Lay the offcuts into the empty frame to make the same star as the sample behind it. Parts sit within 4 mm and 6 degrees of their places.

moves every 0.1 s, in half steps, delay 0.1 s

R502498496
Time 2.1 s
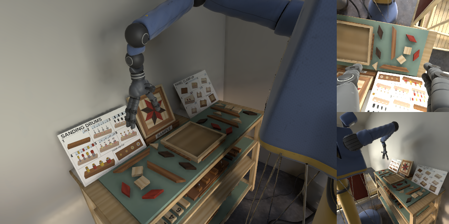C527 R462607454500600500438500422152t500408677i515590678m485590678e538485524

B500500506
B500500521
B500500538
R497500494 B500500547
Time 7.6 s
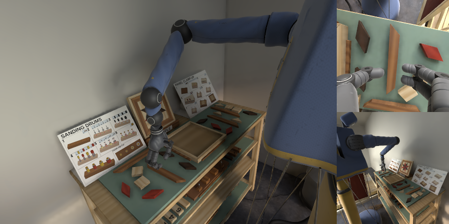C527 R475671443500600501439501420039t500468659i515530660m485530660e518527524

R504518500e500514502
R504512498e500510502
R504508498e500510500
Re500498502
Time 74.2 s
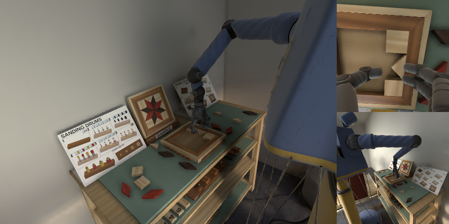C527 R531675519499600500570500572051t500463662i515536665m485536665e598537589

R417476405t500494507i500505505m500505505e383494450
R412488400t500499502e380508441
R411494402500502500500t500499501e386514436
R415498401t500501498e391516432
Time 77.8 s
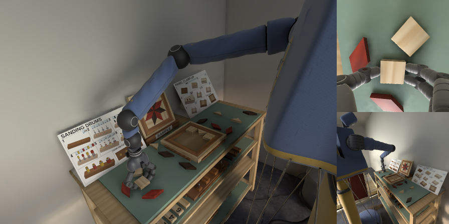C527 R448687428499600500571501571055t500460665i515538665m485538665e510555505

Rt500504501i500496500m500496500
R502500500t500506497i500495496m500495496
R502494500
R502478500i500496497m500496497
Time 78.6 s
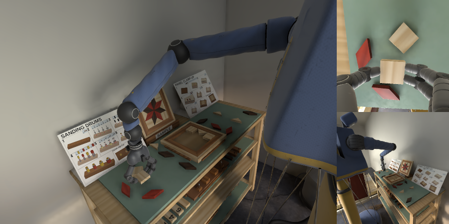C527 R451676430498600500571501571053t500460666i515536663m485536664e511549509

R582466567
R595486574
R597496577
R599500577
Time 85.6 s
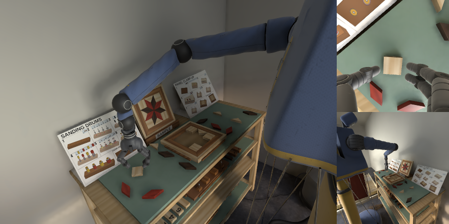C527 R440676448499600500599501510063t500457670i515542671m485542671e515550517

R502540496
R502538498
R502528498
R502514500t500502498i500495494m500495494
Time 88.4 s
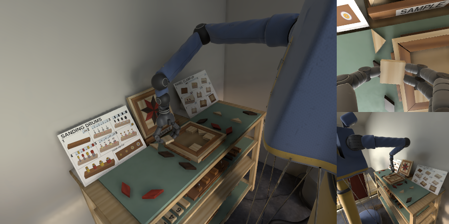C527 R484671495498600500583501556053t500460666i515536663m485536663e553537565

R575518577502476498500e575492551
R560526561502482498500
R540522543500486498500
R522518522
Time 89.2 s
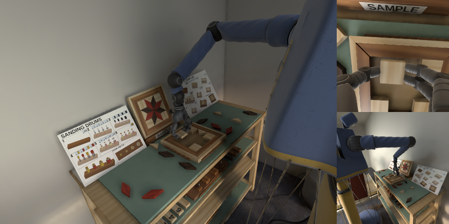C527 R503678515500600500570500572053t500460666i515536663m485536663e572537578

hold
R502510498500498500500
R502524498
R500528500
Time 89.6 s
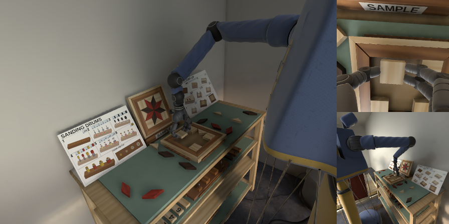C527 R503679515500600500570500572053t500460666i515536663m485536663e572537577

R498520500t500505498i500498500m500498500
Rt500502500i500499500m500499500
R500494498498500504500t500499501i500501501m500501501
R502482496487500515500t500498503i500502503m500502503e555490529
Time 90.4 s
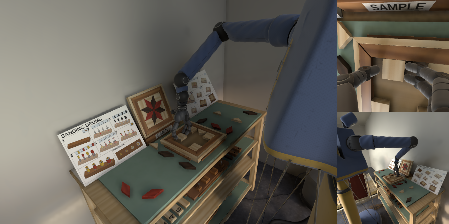C527 R502681515488599488568517571061t500456671i515540669m485540669e584540584

R473500470t500502498
R478498478t500500499
R487498485t500499500
R495496492t500499500
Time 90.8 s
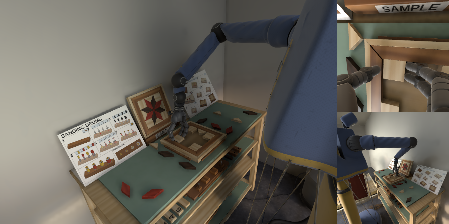C527 R496680510487598487569518570061t500458670i515541671m485541671e579540581

R500496496
R502496500
R504498502
R504498502
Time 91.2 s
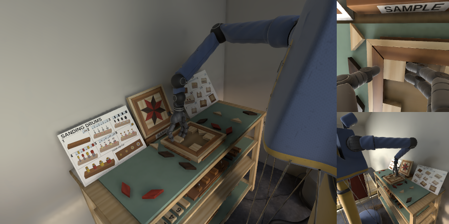C527 R496680509487598487569519570062t500457670i515541671m485541671e579540581

hold
hold
R502482498
R498468496t500496505i500504506m500505506
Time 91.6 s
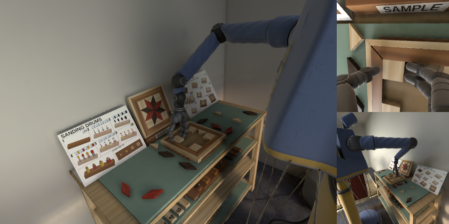C527 R496680510486598487569519570062t500457670i515541671m485541671e579540581

R479454490502500498500t500495506m500504506
R456450482507500493500t500496505i500504505m500504505
R425460473515502487500
R404478465522504478500i500501501m500501501
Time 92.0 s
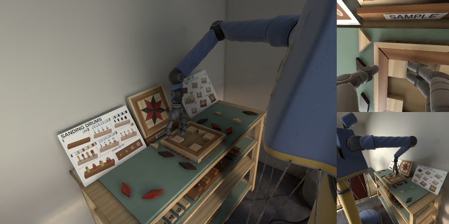C527 R492672509488599489569517571072t500452676i515546677m485546677e575535579

R390490460516504482500
R382496459504504498500
R396504465495504509500
R419506475493504511500e501622494
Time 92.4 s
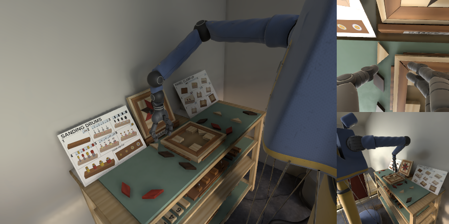C527 R470670502498600497572504569073t500452676i515547678m485547678e550533562

R446506483495504509500e510618501
R469510491
R483504493
hold
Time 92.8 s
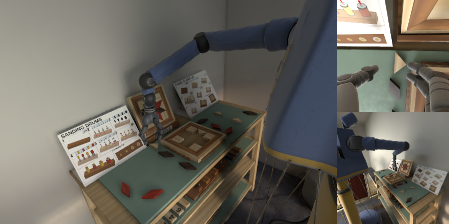C527 R457671498493600493573510567073t500452676i515547678m485547678e548549560

hold
R502498496
hold
R502508498
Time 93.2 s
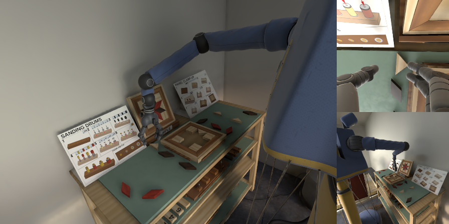C527 R456672497492599494573510567073t500452676i515547678m485547678e548549560

R502524498
R502534498
R500534498
R500524498
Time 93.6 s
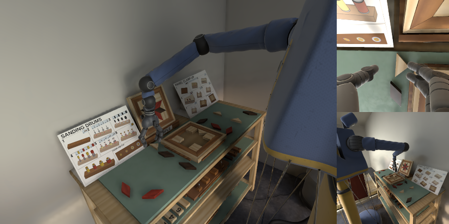C527 R457676497492599494573510567073t500452676i515547678m485547678e548552559

R502514496
R497506492
R491500487
R484498481
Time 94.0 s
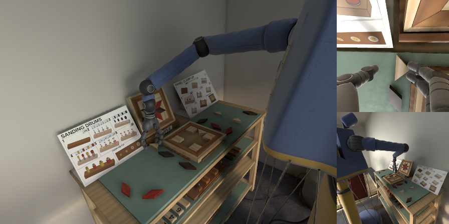C527 R456680497492599494573510567073t500452676i515547678m485547678e547554558

R480496480t500501499i500498499m500498499
R487490485t500507491i500490486m500490486
R497478492t500511486i500487483m500487483
R511486507506500495500t500511485i500490486m500489486
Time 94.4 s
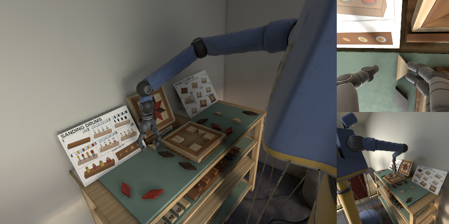C527 R453680494492599494573510567066t500454674i515542674m485542674e544555555

R524506520513500487500t500509490i500497494m500496494
R524516518513500487500i500497498m500497498
R511510507t500503499i500496500m500497500
R504504500t500496506i500497499m500497499
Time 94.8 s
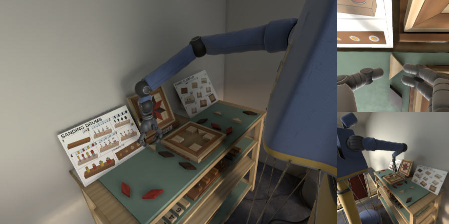C527 R456680497498600499574502568042t500468658i515532660m485532660e541553553

R502500498t500496505i500496499m500495499
Rt500501499i500499500m500499500
hold
hold
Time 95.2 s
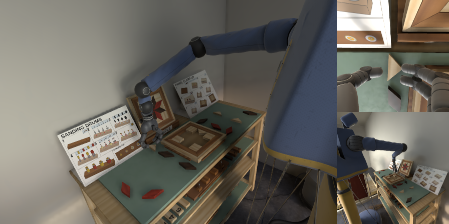C527 R457681498499600500574501568040t500465662i515528659m485528659e541553553

R500510498t500502498
R500520498t500501499
R502522498500500498500t500501500
R502516498t500504500i500496500m500496500
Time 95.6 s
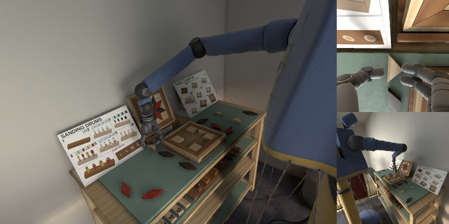C527 R457683498499600500574500568037t500469658i515529660m485529660e541555552

R500510498t500511500i500490500m500490500
R500504498t500502500i500499500m500499500
Rt500501500i500498500m500498500
Rt500497500i500499500m500499500
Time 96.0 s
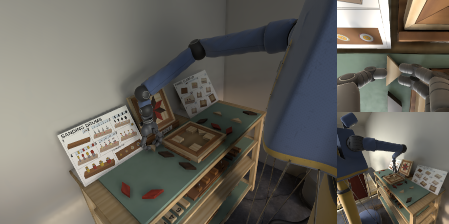C527 R456686498500600500574500568025t500476658i515523660m485523660e540556551

Rt500501499i500496499m500496499
Rt500502500i500497500m500497500
Rt500505500i500496500m500496500
R502496498t500501500i500500501m500500501
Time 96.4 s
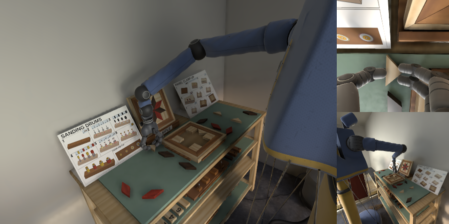C527 R457686498500600500574500568024t500475658i515521660m485521660e540556551

R502494498t500502499i500498499m500498499
R502484498t500504497i500496497m500496497
R502466498t500505497i500495497m500495497
R512448497t500506497
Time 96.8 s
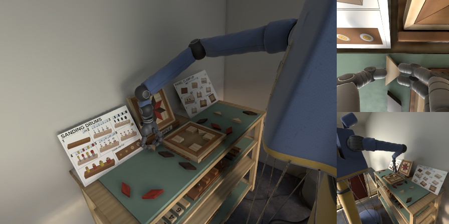C527 R457685498500600500574500568024t500475659i515521660m485521660e540556552

R536432495t500507497i500495498m500495498
R568436492500498500500
R598454493500496500500
R620478491500496498500e559484553
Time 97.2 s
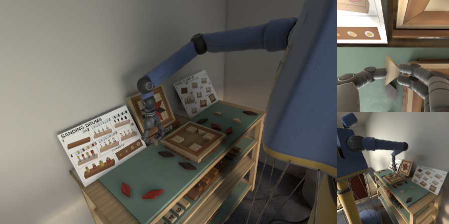C527 R464673497499600500573501568024t500475659i515521660m485521660e546549558

R626492492500496498500e563496550
R626502490500496498500e565504548
R620514491500496498500
R604520492500496496500
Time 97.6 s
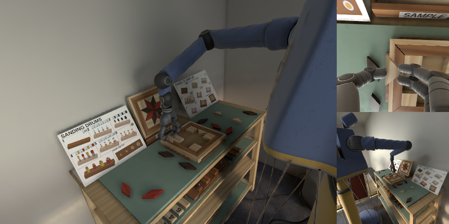C527 R489671496498600501571501570024t500475659i515521660m485521660e559547569

R578522493
R552522493500498498500
R528518495
R512512497
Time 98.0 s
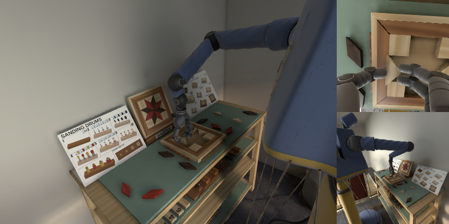C527 R506676495499600501570500572024t500475659i515521660m485521660e567550574

R504504498500500498500
hold
hold
hold
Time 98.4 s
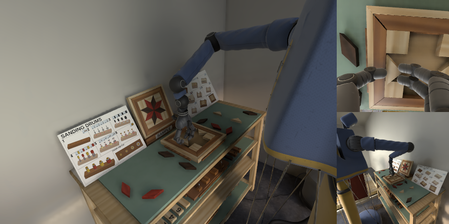C527 R507678495500600501570500572024t500475659i515521660m485521660e568552574

R500502496
R500510496
R500514496
R500516496
R499512494
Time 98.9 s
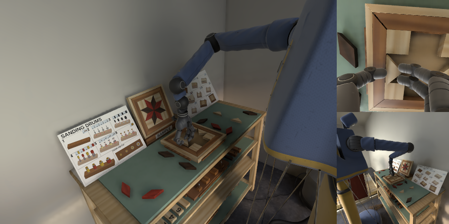C527 R507680495500600501570500572024t500475659i515521660m485521660e568553574

R497508494t500505498i500496499m500496499
R497502494t500502499i500499499m500499499
Rt500499500i500501500m500501500
Rt500497500i500502500m500502500
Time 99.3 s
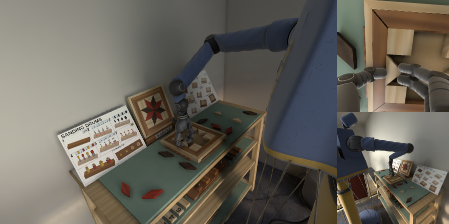C527 R507682495500600500570500572024t500475659i515521660m485521660e567555573

Rt500496500i500504500m500504500
Ri500504500m500504500
Rt500499500
hold
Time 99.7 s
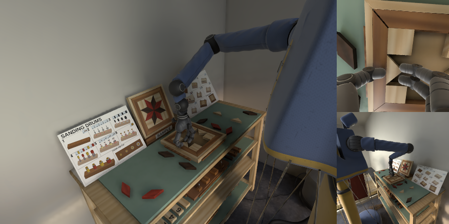C527 R507682494500600500570500572030t500472659i515525660m485525660e567555573

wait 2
R504488504
R511476513t500498500i500503500m500503500
R530464537
R552462562e579468547
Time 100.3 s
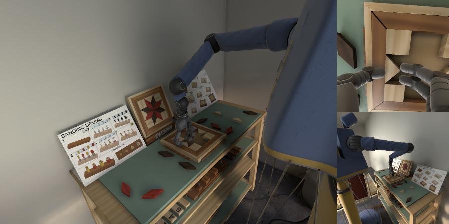C527 R507680496500600501570500572033t500471659i515527660m485526660e569553574

R568470586500502500500e608466558
R577480597e622472557
R582492603
R580496605500502498500
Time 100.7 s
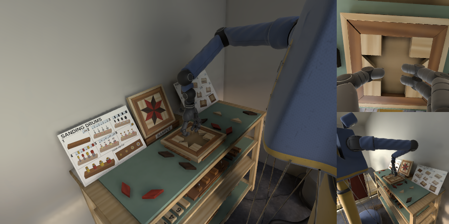C527 R520674513499600500570500571036t500470659i515529660m485529660e589547585

R580498603
R580496603500502500500e639488529
R582496603502502500500e635486522
R582496605502502500500e632486514
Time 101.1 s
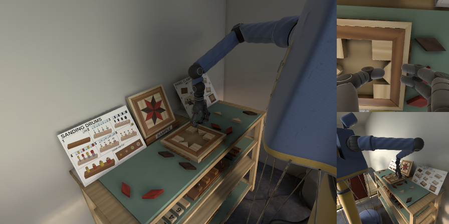C527 R537674535500600500571500571036t500470659i515529660m485529660e618544593

R582498605e631488508
R580496605500504500500e625486501
R580498605
R580500605
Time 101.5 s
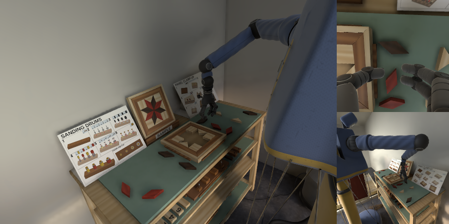C527 R555674558500600500572500569036t500470659i515529660m485529660e645541595

R580504601502502498500
R575506596
R563510579
R548510560e545498490
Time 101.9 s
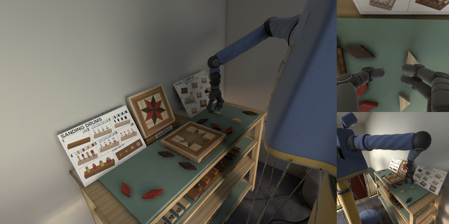C527 R571675580500600500573500568036t500470659i515529660m485529660e667540592

R527508536502502500500e524494496
R511504515
R504502502
hold
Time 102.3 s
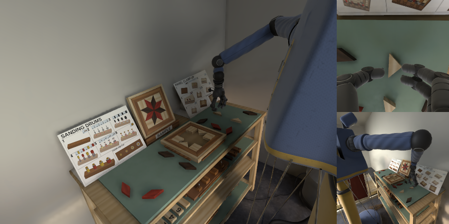C527 R578678589500600500574500568037t500470659i515529660m485529660e673540591

hold
hold
R502516498
R502534498
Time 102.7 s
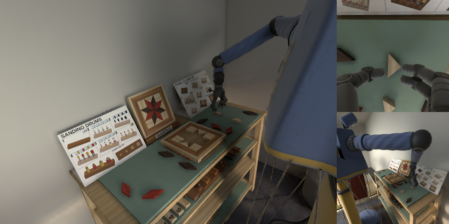C527 R578678589500600500574500568037t500470659i515529660m485529660e674540591

R500538498
R500530498t500506500i500496500m500495500
R500516498i500490500
R502506496t500505500i500495500m500495500
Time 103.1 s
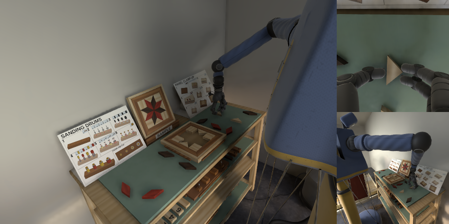C527 R578686590501600500574499568031t500473659i515527660m485527660e670542592

Rt500503500i500495500m500495500
Ri500496500m500495500
Rt500497500i500499500m500499500
Rt500500499i500498499m500498499
Rt500503498i500497498m500497498
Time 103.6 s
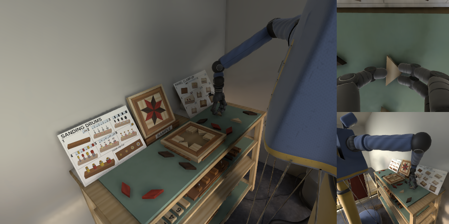C527 R578686589500600500574500568024t500475659i515521661m485522661e670542592

R500494498t500505497i500496497m500496497
R500488498i500496498
R500472496t500506498i500494498m500494498
R497454492500502500500
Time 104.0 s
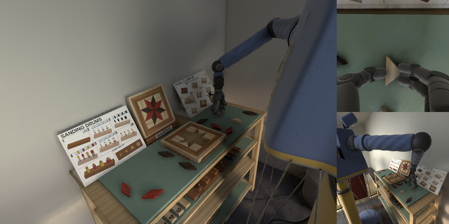C527 R578685590500600500574500568024t500475658i515520660m485522660e671542592

R480438478500514500500
R458432460500526500500i500495498m500495498
R432444434500540500500t500507497e441492511
R414468418500552498500e409498516
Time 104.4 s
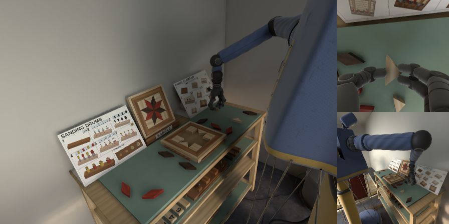C527 R572673584499600500582500558023t500475659i515520660m485521660e671540592

R401484409500558500500e385502515
R401496407500560500500
R403498404500560500500
R405498404500560500500e380518501
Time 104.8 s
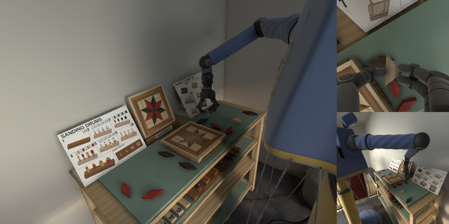C527 R552671565500600501598500519023t500475659i515520660m485521660e649540595

R405496404500560500500e377516495
R403496406498560500500e380518489
R401496407498562502500e378516481
R403502406500562502500
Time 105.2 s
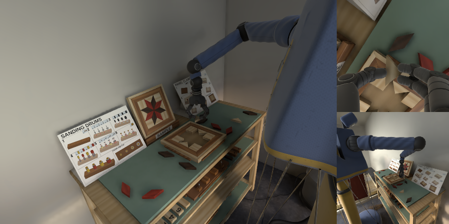C527 R531671546500600500597500475023t500475659i515520660m485521660e622543594

R407508410500558500500
R416514417500552500500
R436520434500542500500
R453522452500530502500
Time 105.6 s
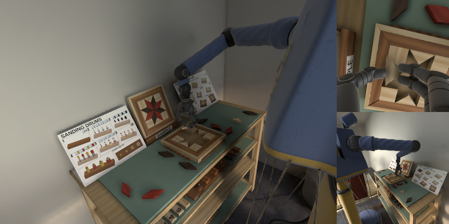C527 R512673528501600500579500439023t500475659i515520660m485521660e597549588

R476518474500516502500
R491512489500506502500
R497504494500502502500
hold
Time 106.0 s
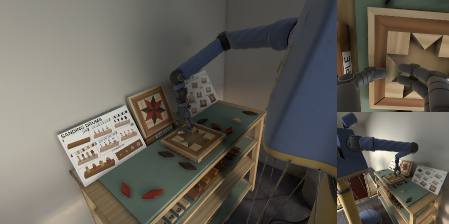C527 R507677524500600500572500431023t500475659i515520660m485521660e588553584

hold
hold
R502502498
R502508498
R502514498e498504498
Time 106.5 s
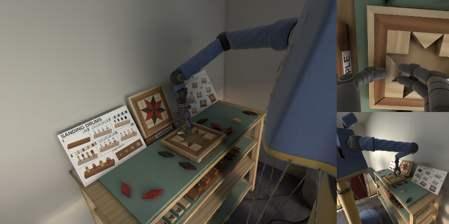C527 R507678523500600500572500431023t500475659i515520660m485521660e588554584

R500516498
R498512500
R496508502500502500500t500505497i500496498m500496498
Rt500502499i500499499m500499499
